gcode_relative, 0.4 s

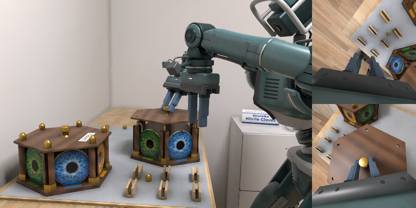R 461 -27 179, 42 37 -83, 66 -75 0, 27. L 386 288 207, 0 1 -100, 45 -89 -1, 36. Base. Camera 467 1045 373, 3 -99 -17, -100 -4 1

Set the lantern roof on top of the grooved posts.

T1 G91 G1 X-0.8 Y-1.4 Z-5.5 A0.0 B0.0 C0.0 S0.9
